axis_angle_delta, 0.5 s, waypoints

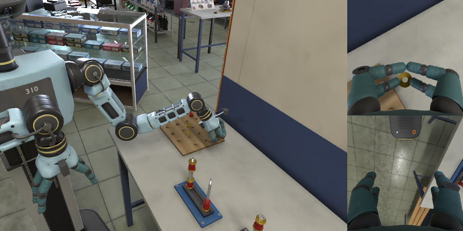R 412 -8 292, 0 0 -100, 0 100 0, 112, tips 19 -66 131, 19 66 131, -19 66 131, -19 -66 131. L 411 662 102, 47 41 -78, 66 -75 0, 0, tips 19 9 105, 19 -6 103, -19 -17 109, -19 17 109. Base. Camera 883 -94 802, -60 57 -57, 67 74 3

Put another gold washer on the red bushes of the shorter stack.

right position: 0.0 0.0 0.0; rotation: 0.97 -0.23 -0.08 0.1
left position: 14.0 -15.1 8.1; rotation: 0.01 -0.03 1.00 9.2; thumb: 0.0 0.0 0.0; index: 0.0 0.0 0.0; middle: 0.0 1.2 -0.8; ring: 0.0 -1.1 -0.8
base: 0.0 0.0 0.0
